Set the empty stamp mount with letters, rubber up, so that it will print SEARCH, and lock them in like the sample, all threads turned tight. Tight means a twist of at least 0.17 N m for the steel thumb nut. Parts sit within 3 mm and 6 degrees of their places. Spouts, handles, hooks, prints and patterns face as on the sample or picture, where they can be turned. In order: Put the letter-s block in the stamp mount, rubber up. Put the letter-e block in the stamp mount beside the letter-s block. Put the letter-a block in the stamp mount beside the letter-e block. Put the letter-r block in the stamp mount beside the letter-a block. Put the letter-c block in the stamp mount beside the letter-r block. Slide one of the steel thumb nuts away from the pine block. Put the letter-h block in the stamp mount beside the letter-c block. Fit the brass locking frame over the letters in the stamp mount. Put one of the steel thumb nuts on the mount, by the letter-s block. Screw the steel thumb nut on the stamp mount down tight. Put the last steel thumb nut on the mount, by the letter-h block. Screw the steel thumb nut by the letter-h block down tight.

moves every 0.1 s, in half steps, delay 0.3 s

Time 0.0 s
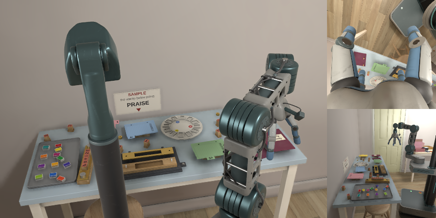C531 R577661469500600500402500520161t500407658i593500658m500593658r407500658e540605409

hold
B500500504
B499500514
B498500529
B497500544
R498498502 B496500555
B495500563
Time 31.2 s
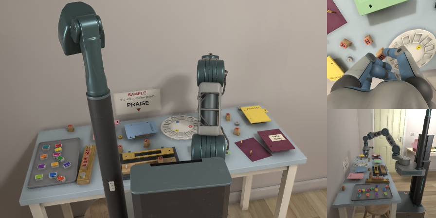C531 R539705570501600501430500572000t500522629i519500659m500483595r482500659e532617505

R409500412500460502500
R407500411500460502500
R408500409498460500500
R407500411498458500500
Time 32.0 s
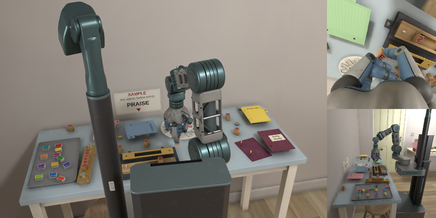C531 R501706533501600501402500520000t500522629i519500659m500483595r482500659e524605475

R433502435498470502500
R454508457498480502500
R474516478498490502500
R490522491498496500500
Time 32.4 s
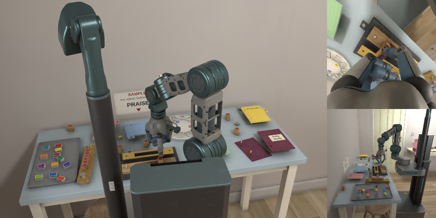C531 R483706515500600501400500493000t500522629i519500659m500483595r482500659e525604468

R498518500
R500510502
hold
hold
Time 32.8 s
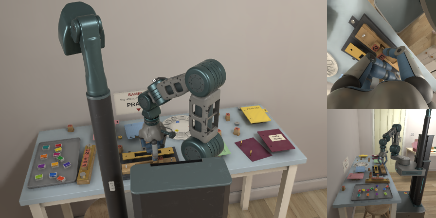C531 R479709510500600500401500485000t500522629i519500659m500483595r482500659e524604470

R500500500
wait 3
R502502500500498502500
R504506501500496502500
R506510501498496502500
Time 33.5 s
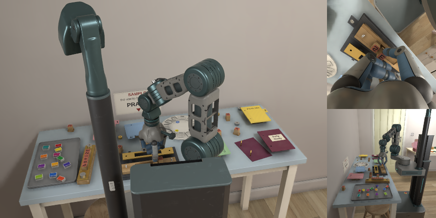C531 R479710511500600500401500485000t500522629i519500659m500483595r482500659e523604471

R502514500498496502500
R500514502
R500514500
R500512500
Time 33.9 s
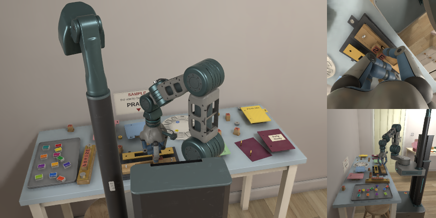C531 R479712511499600499402499483000t500522629i519500659m500483595r482500659e522604471

R502510500
R502508500
R502504500
R502502500
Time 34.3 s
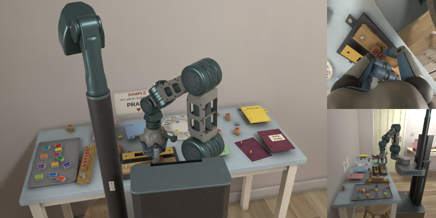C531 R479715511499600499402498482000t500522629i519500659m500483595r482500659e521604473

hold
hold
hold
Ri503500500r497500500
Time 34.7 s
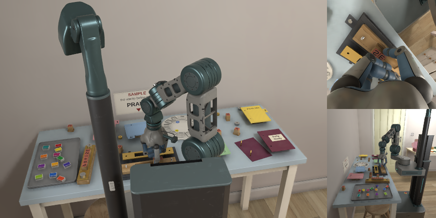C531 R480715511499600499402498482000t500522629i519500659m500483595r482500659e521604473

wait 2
Ri503500500r497500500
hold
Ri503500500r497500500
Ri503500500r497500500
hold
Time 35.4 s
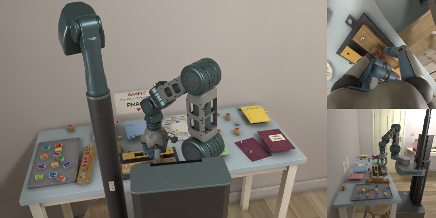C531 R480715511499600499402498482000t500522629i523500659m500483595r478500659e521604473

Ri501500499r499500499
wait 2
Ri499500499
hold
R500496500
R500488500
R500482500
R502480500
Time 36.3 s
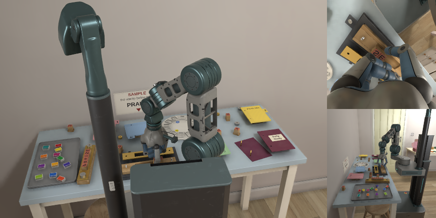C531 R480715511499600499402498482000t500522629i524500658m500483595r476500658e521604473

R512474509500510500500
R532464520500524500500
R558464534500542500500
R583478550500558500500
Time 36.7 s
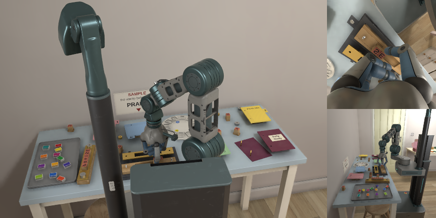C531 R480711511499600499401498483000t500522629i524500657m500483595r476500658e523604470

R599492560500570498500
R607498563500576498500
R609500564500576498500
R608500566500576498500
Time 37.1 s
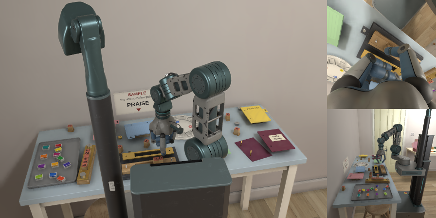C531 R491706518498600499401498511000t500523629i524500657m500483595r476500658e527604466

R608500566500576498500
R606500565500576498500e520510546
R607502563500576498500
R609502564500576498500
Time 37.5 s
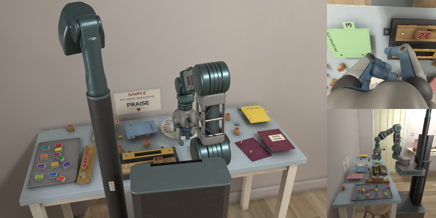C531 R517705533498600500426499567000t500522629i524500657m500483595r476500658e528605472

R606500565500576498500
R606500567502576498500
R606500565502576498500
R606502567500576498500
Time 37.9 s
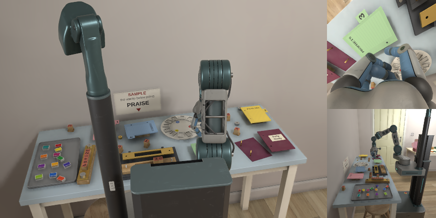C531 R537705545499600499466500594000t500523629i524500657m500483595r476500658e533607481

R600502564500574498500
R591502558500568498500
R572500545500552498500
R542500530500532498500
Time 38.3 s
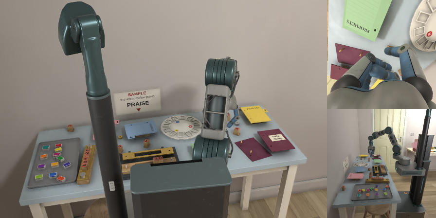C531 R560705558499600500521500598000t500523629i524500657m500483595r476500658e540613495

R517504516500514498500
R505512505
R500514502
R498512502
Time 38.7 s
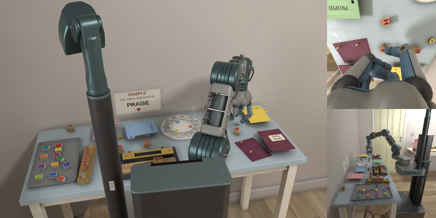C531 R576706567499600499557501582000t500523629i524500657m500483595r476500658e546621505

R498508500
hold
hold
hold
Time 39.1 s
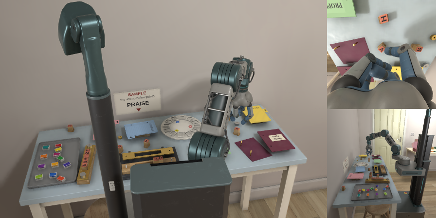C531 R576708568500600500558500581000t500523629i524500657m500483595r476500658e547622506

R500504502500502500500
R500512502
R500526502500502500500
R500538502500502500500
R502544502
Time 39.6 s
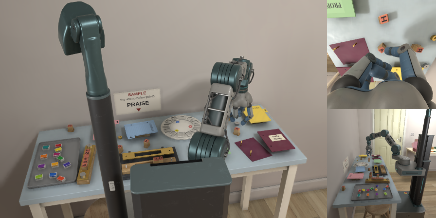C531 R576709568500600500559500581000t500523629i524500657m500483595r476500658e547622506

R500542500
R500530500m500498499
R500518500
hold
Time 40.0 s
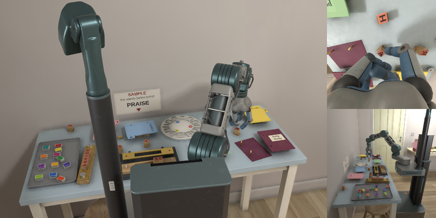C531 R576716569500600500560501580000t500523629i524500657m500483595r476500658e548624509

hold
Rt500503497
hold
hold
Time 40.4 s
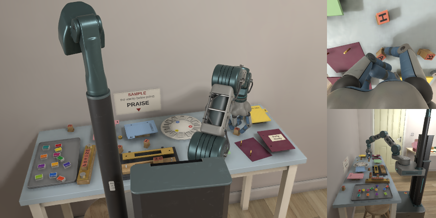C531 R576721569500600500560501580000t500523628i524500657m500483594r476500658e548625510

Ri497500500r503500500
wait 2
Ri497500500r503500500
hold
Ri497500500r503500500
Ri497500500r503500500
hold
Ri497500500r503500500
hold
Ri497500500r503500500
Rr504500499
Ri496500499r506500498
R500496500i494500497r507500497
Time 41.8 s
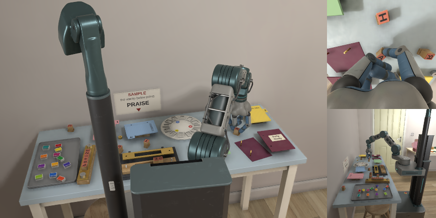C531 R576720569500600500560500580000t500523628i518500659m500483594r481500659e548625510

R500488500
R498468500500502500500
R495442497e493482478
R476432486500506498500e483470465
R451444470500510500500e469458456
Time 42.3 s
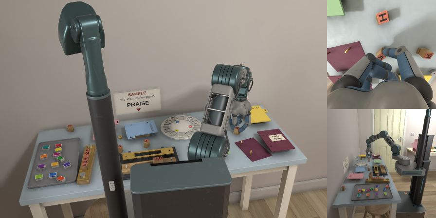C531 R576717569500600500560500580000t500523628i518500658m500483594r482500659e548624509

R422466456500516500500e459452447
R400486444500522500500e450452439
R390496434500524502500
R384498433500524502500
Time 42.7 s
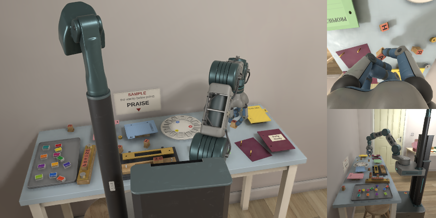C531 R569707564500600501564500577000t500523628i518500658m500483594r482500659e544619503

R384500435498524502500
R384500435498526502500
R384500433498526502500
R384500433500524502500
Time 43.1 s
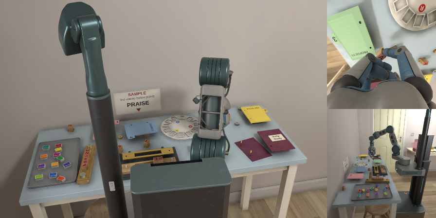C531 R543705549501600501578499563000t500523628i518500658m500483594r482500659e531607486

R384500435498524502500
R384500435498526502500
R384500435498526502500e499500459
R384500435500524502500e516502475
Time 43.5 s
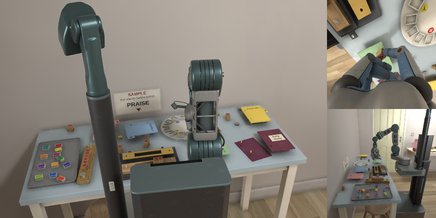C531 R521706537501600501587499549000t500523628i518500658m500483594r482500659e524605475

R386500435500524502500e520500494
R384500435498524502500e511498513
R393500439498522502500e499498522
R409500449500520502500
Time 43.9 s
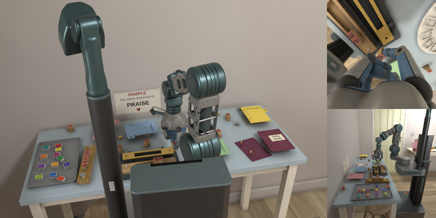C531 R497706523501600501595499532000t500523628i518500658m500483594r482500659e523605466

R436506465500514502500
R465518482
R487522495
R496518499498500502500
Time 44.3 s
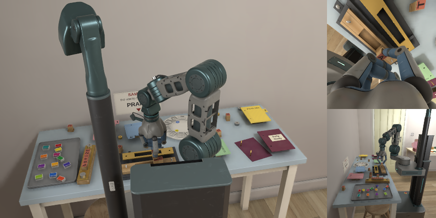C531 R476706511501600501599499517000t500523628i518500658m500483594r482500659e523605470

R498510500
R500504500500500502500
hold
hold
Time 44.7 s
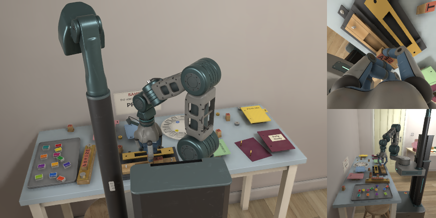C531 R474710510501600500599499516000t500523628i518500658m500483594r482500659e521604472

R502502500
R504502501
R506506501500498500500
R506510501
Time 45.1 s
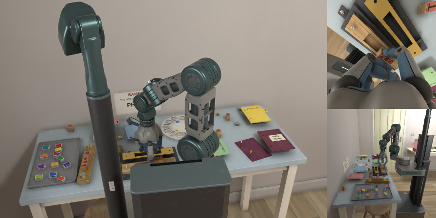C531 R474710510500600500599500516000t500523628i518500658m500483594r482500659e521604472

R504512501500498500500
R502514500
R502514500
R500514500
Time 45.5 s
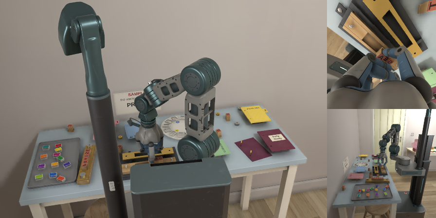C531 R475712510500600500599500517000t500523628i518500658m500483594r482500659e520604473

R500510500
R502508500
hold
hold
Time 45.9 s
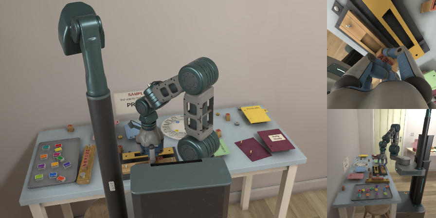C531 R475715510500600500598500517000t500523628i518500658m500483594r482500659e519604474

Ri497500499
hold
hold
Ri503500500r497500500
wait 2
Ri503500500r497500500
hold
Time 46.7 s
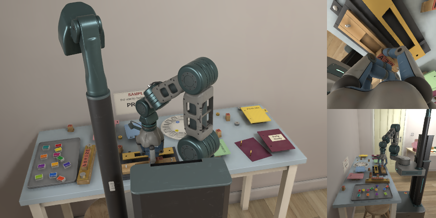C531 R475715510500600500598500517000t500523628i520500659m500483594r481500659e518604474

Ri503500500r497500500
Rr497500500
Ri501500499
Rr499500499
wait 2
